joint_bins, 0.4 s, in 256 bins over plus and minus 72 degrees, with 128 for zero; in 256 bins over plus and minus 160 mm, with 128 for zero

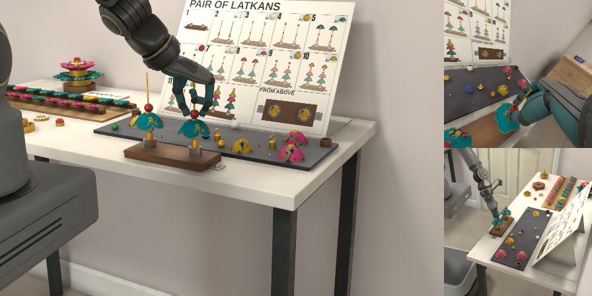R joints -16 10 -26 132 -73 18 131, 455 -118 99, 28 14 -95, 38 -92 -3, 7, tips 13 25 104, 13 53 106, 6 37 58. Torso joints 464. Camera -422 -512 344, 89 35 -31, 36 -93 0

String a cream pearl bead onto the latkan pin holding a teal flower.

128 128 128 128 128 128 128 52 128 124 128 128 133 128 128 128 130 128
